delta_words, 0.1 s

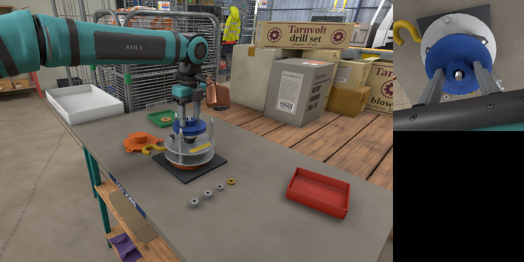R -16 296 693, 0 100 1, 72 0 70, 50. Base. Camera 454, 1 43 90, 100 -2 0

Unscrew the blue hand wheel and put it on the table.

R right 0 cw 10 close 22 B500500500
